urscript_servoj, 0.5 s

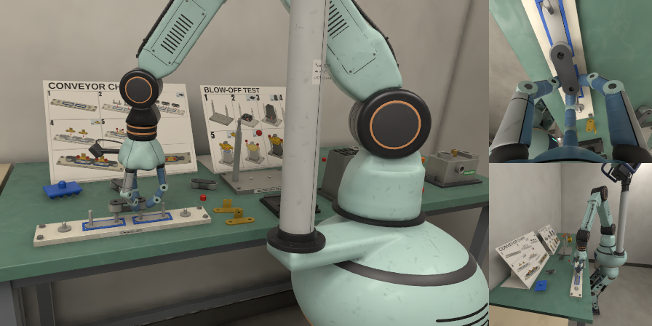R joints -58 30 113 -17 32 116, 243 393 58, 7 1 -100, 72 -70 4, 21, tips 0 -19 146, 19 10 146, -14 8 145. Torso joints 290. Base. Camera -490 492 394, 86 -40 -31, -40 -91 7
servoj([-1.0138, 0.5263, 1.9705, -0.2893, 0.5546, 2.0215])
rq_move(217)
set_thumb([0.000, -0.019, 0.146])
set_index([0.019, 0.010, 0.146])
set_middle([-0.014, 0.008, 0.145])
set_torso([0.290])
set_base([0.000, 0.000, 0.0000])

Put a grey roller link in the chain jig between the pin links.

servoj([-1.0121, 0.5364, 1.9730, -0.2943, 0.5404, 2.0261])
rq_move(244)
set_thumb([0.001, 0.005, 0.132])
set_index([-0.009, -0.008, 0.127])
set_middle([0.009, -0.006, 0.130])
